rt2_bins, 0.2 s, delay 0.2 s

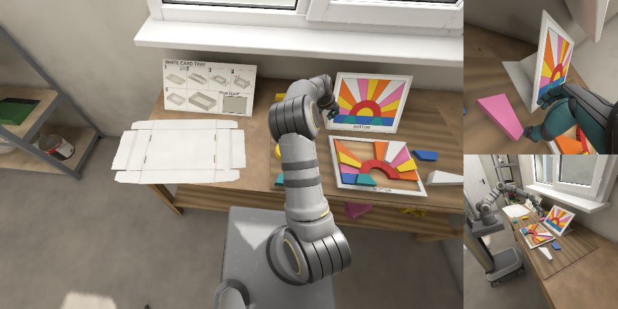R 583 -158 84, -1 1 -100, 34 -94 -1, 46, tips 13 10 105, 18 69 106, 4 68 105. Base. Camera 7 166 691, 51 5 -86, 10 -100 0

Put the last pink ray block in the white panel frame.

0 130 129 123 129 128 126 109 128 128 128 128 128 128 128 128 128 128 128 128
